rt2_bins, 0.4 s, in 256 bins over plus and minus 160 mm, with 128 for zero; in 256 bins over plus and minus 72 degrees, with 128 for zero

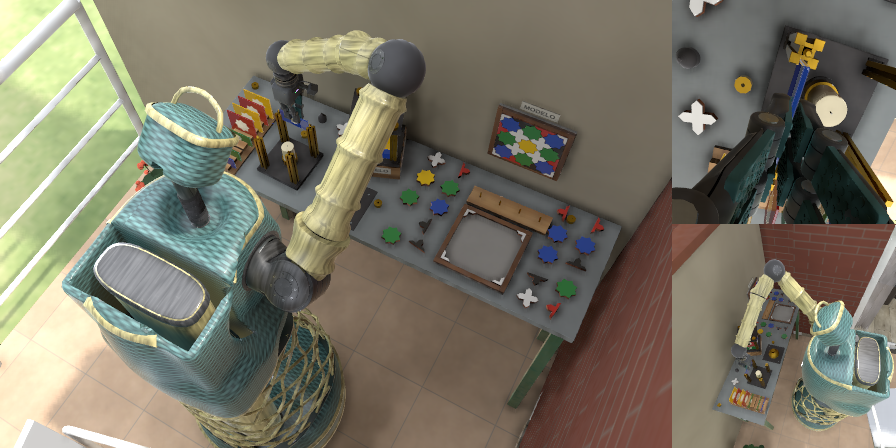R 555 101 181, 0 0 -100, -100 4 0, 3. Base. Camera -401 -694 1678, 40 29 -87, 49 -87 -6

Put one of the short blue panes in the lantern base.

0 129 129 68 129 127 129 254 128 128 128
